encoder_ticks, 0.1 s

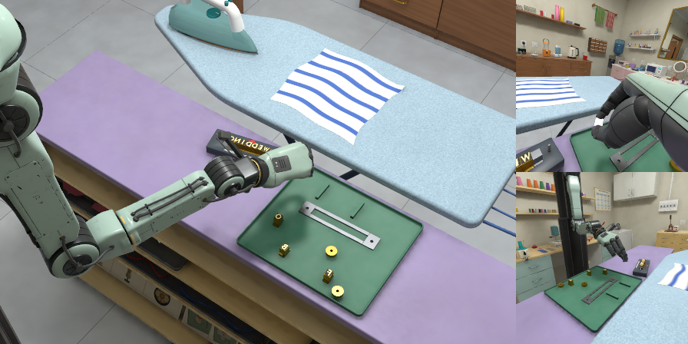R joints -1 -2 98 5 -32 27, 669 61 118, 48 36 -80, 86 -37 35, 4, tips 19 39 148, 22 70 150, 8 54 76, -13 51 68. Torso joints 762. Camera 43 -875 1408, 31 57 -76, 87 -49 -1
2035,2030,3161,2103,1687,2356,4,19,39,148,22,70,150,8,54,76,-13,51,68,762

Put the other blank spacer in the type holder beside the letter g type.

2019,2023,3171,2240,1668,2186,0,21,55,143,24,54,145,8,54,76,-13,51,68,762
